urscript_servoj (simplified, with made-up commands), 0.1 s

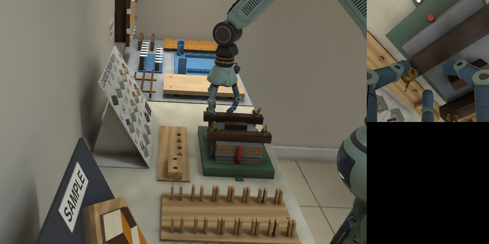R joints 18 35 103 2 37 -142, 477 -160 127, 1 0 -100, -53 85 -1, 52, tips 0 -37 147, 28 16 147, -29 16 147. Torso joints 321. Base. Camera 471 1237 671, 8 -92 -40, -99 -11 7
servoj([0.3205, 0.6143, 1.8042, 0.0365, 0.6485, -2.4819])
rq_move(161)
set_thumb([0.000, -0.037, 0.147])
set_index([0.028, 0.016, 0.147])
set_middle([-0.029, 0.016, 0.147])
set_torso([0.321])
set_base([0.000, 0.000, 0.0000])

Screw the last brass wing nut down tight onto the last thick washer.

servoj([0.2831, 0.6185, 1.7980, 0.0248, 0.6505, -1.9468])
rq_move(163)
set_thumb([0.000, -0.034, 0.147])
set_base([0.000, 0.000, 0.0001])
